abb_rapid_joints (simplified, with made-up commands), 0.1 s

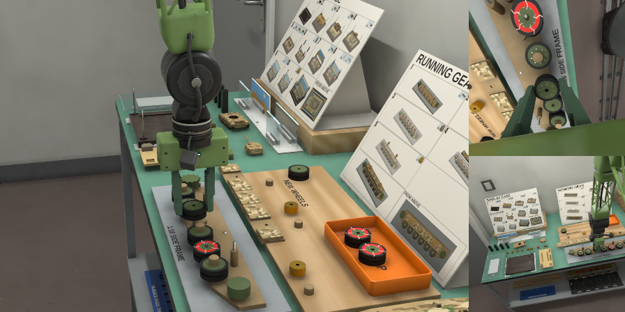R joints 2 59 115 1 5 -92, 765 -25 53, 0 0 -100, -100 2 0, 42. Torso joints 858. Base. Camera 559 -1020 580, 25 89 -39, 96 -27 0
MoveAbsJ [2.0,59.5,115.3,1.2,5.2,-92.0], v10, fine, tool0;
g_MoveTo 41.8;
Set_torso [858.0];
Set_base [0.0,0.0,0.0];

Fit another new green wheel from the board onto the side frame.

MoveAbsJ [2.0,59.9,115.2,1.3,4.9,-92.0], v40, fine, tool0;
g_MoveTo 32.4;
